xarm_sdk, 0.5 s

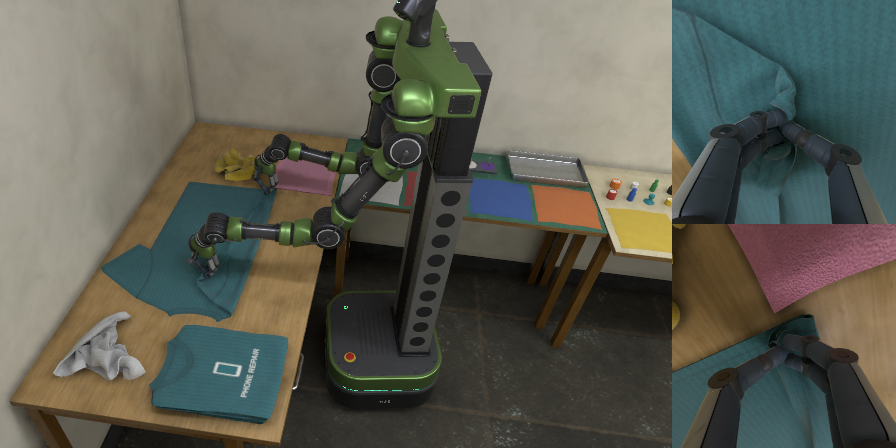R 499 -314 788, 0 0 -100, -88 47 0, 0, tips 0 -5 142, 12 8 145, -12 7 144. L 678 154 789, 0 0 -100, 90 -44 0, 0, tips 0 7 142, 12 -7 144, -12 -7 144. Base. Camera 360 1441 2113, -7 -76 -65, -100 5 5
right.set_servo_cartesian([498.7, -313.8, 787.5, -179.9, -0.1, -118.0])
right.set_gripper_position(0)
right.move_thumb(0.0, -5.4, 141.5)
right.move_index(11.5, 7.7, 144.8)
right.move_middle(-11.5, 7.0, 144.5)
left.set_servo_cartesian([678.2, 154.1, 788.7, -179.9, 0.0, 63.7])
left.set_gripper_position(0)
left.move_thumb(0.0, 6.5, 141.6)
left.move_index(11.5, -7.0, 144.4)
left.move_middle(-11.5, -7.1, 144.2)
base.move(0.0, 0.0, 0.0)

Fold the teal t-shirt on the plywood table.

right.set_servo_cartesian([504.6, -317.2, 786.9, -179.8, -0.1, -118.1])
right.set_gripper_position(112)
right.move_thumb(0.0, -18.2, 145.9)
right.move_index(11.5, 15.8, 147.1)
right.move_middle(-11.5, 16.1, 146.6)
left.set_servo_cartesian([683.5, 151.7, 788.2, -180.0, -0.1, 63.5])
left.set_gripper_position(110)
left.move_thumb(0.0, 17.9, 145.3)
left.move_index(11.5, -16.8, 146.9)
left.move_middle(-11.5, -15.4, 146.6)
